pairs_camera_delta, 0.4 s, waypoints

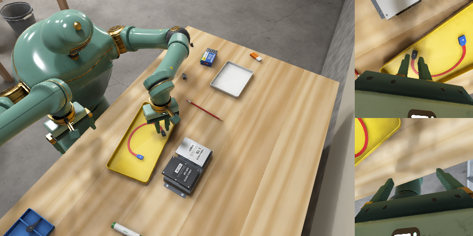R -324 63 765, -3 57 82, -64 62 -46, 110. L -54 37 854, 0 64 77, -93 28 -23, 22. Camera 754, 3 -57 -82

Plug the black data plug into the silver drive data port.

R: position x=+0 y=+0 z=+0 | L: position x=+0 y=+9 z=+14 rotation rx=+0.0 ry=+0.0 rz=+0.1
